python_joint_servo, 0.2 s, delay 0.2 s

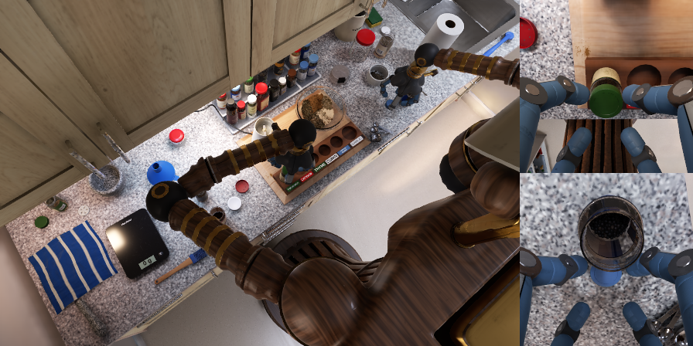R joints 96 86 -119 105 77 -64 -101, 441 -644 60, 0 0 -100, -41 91 0, 62, tips 0 -41 179, 41 0 179, 0 41 179, -41 0 179. L joints 23 71 -99 126 68 -94 -122, 437 -44 169, 2 0 -100, 70 -71 2, 55, tips 0 37 179, 38 0 179, 0 -38 179, -37 0 179. Torso joints 523. Base. Camera 171 337 1333, 25 -23 -94, -60 -80 3
right.servo_j([1.668, 1.497, -2.074, 1.831, 1.350, -1.109, -1.761])
right.gripper.move(0.062)
right.move_thumb(0.000, -0.041, 0.179)
right.move_index(0.041, 0.000, 0.179)
right.move_middle(0.000, 0.041, 0.179)
right.move_ring(-0.041, 0.000, 0.179)
left.servo_j([0.407, 1.246, -1.732, 2.196, 1.188, -1.635, -2.133])
left.gripper.move(0.055)
left.move_thumb(0.000, 0.037, 0.179)
left.move_index(0.038, 0.000, 0.179)
left.move_middle(0.000, -0.038, 0.179)
left.move_ring(-0.037, 0.000, 0.179)
torso.move(0.523)
base.move(0.000, 0.000, 0.000)

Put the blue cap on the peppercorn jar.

right.servo_j([1.666, 1.487, -2.082, 1.823, 1.340, -1.103, -1.761])
left.servo_j([0.406, 1.252, -1.722, 2.198, 1.199, -1.640, -2.132])
left.move_ring(-0.038, 0.000, 0.179)
